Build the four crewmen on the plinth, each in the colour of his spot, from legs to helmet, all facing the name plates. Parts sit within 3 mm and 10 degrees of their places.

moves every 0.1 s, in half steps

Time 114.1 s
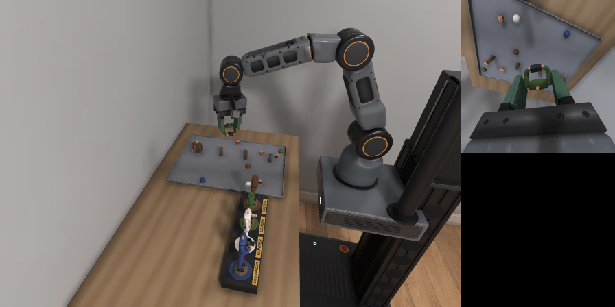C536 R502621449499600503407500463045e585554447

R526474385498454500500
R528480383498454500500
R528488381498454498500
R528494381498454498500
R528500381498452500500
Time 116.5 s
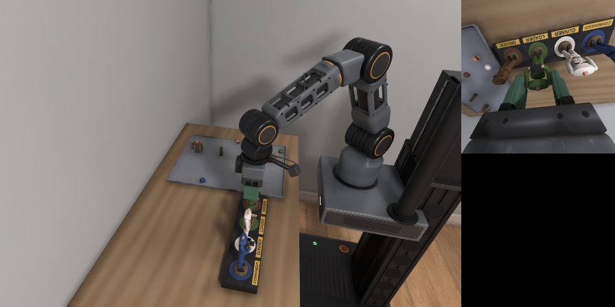C536 R517634388499600500481500402045e586556428

R500514502
R500512500
R500510500
R500510500
R500508500
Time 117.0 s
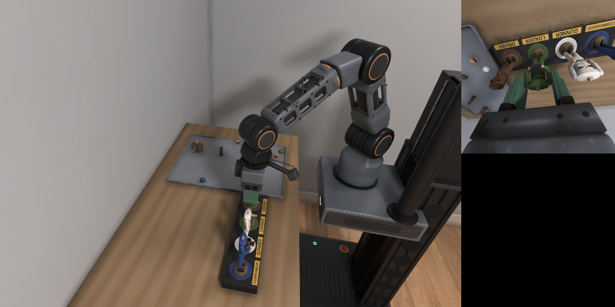C536 R517637388499600500481500402045e585557428

R500508500
R500508500
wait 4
R500502500500500500516
hold
hold
hold
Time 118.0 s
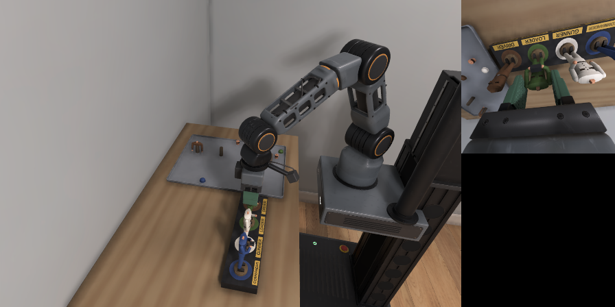C536 R517638388499600500481500402045e585557427

hold
hold
hold
hold
R500488502
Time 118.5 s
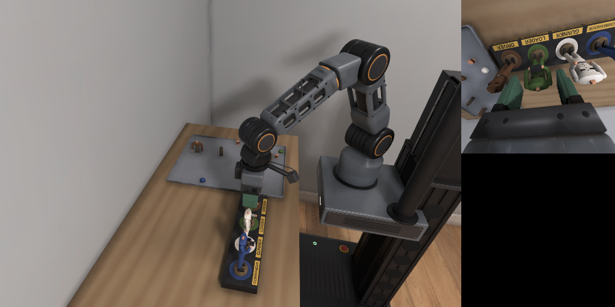C536 R517639388499600500481500402061e585557427

R500468502
R496454506500504500500
R491452516500512500500
R481460539500524500500
R468476567500542500500
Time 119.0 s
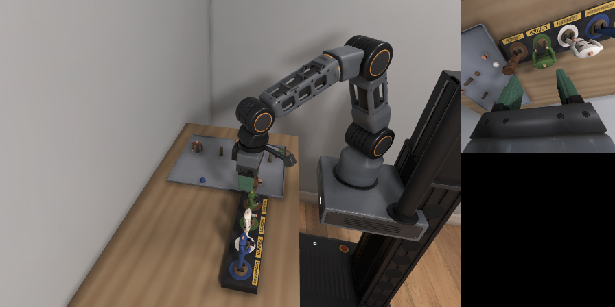C536 R514627394499600500467500406061e587555430

R457492589500550500500
R449504604500552500500
R447512610500550500500
R447518608500544500500
R447522608500540500500
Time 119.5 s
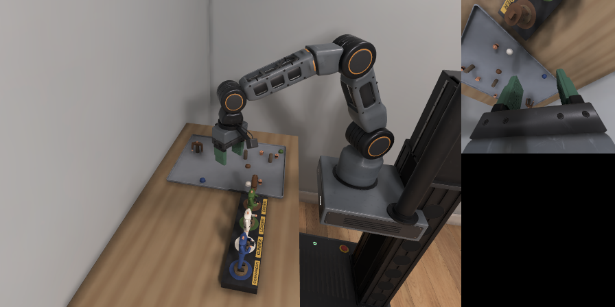C536 R500630423499600500428499431061e581557438

R445526610502540500500
R445530610502540500500
R449532606502540500500
R449532608502540500500
R447534606500540502500
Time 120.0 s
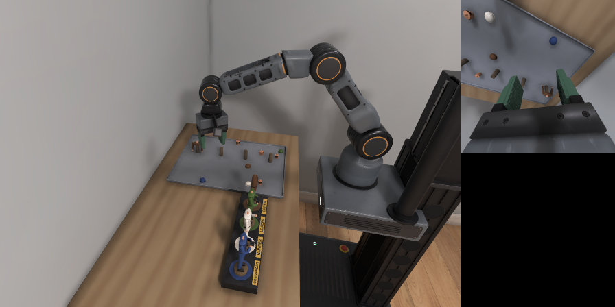C536 R485638453500600500407500464061e568565448

R447538606500542502500
R447540606502544500500
R451542598502546500500
R457540585500548502500
R466536569500542502500
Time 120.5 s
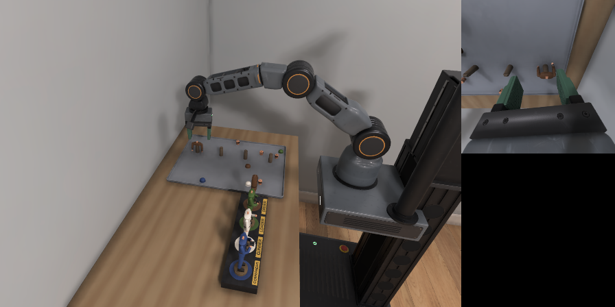C536 R472648480500600500400500507061e554582461

R476536553502534500500
R483532531502520500500
R492524512500508502500
R498516502
R500506498500500500500
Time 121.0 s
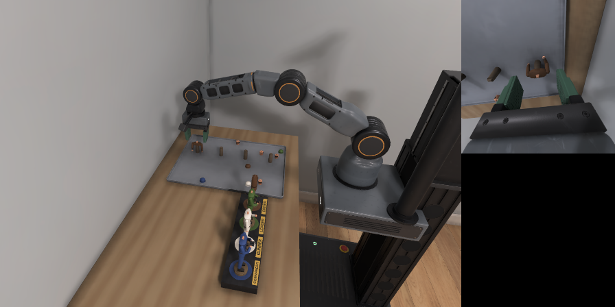C536 R469655485500600501402499520061e550590465

hold
R500500500
hold
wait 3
R500508500
R502516500
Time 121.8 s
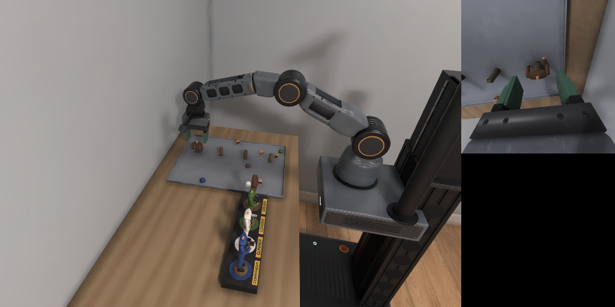C536 R469656485500600501402500519061e550591465

R502522500
R500522500
R500522500
R500518500
R500512500
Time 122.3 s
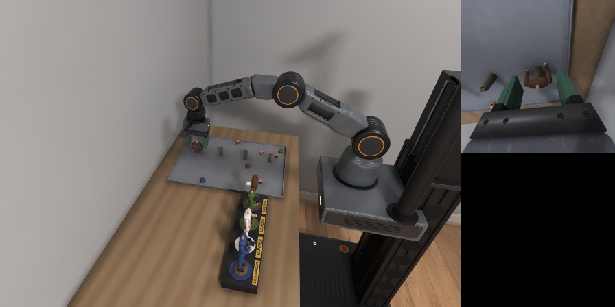C536 R469662485500600501402500519061e549592465

R500506500
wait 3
R500500500500500500460
R500500500500500500460
R500500500500500500460
R500500500500500500460
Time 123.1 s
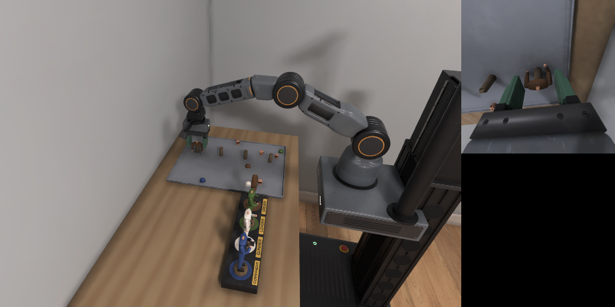C536 R469662485500600501402500519050e549593465

R500500500500500500460
R500500500500500500490
R500490500500500500490
R500470500500500500490
R500442498
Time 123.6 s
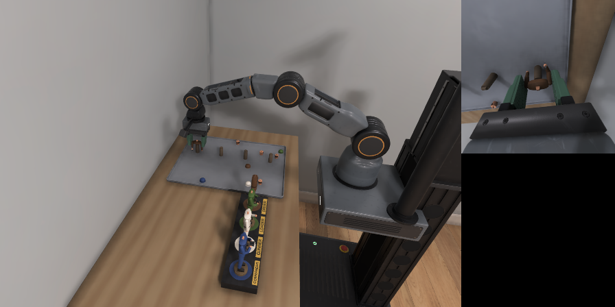C536 R469659485500600501402499519045e550592465

R502418496500498500500
R510400486500488500500
R521396467500472500500
R534402447500458498500
R544418431500452498500
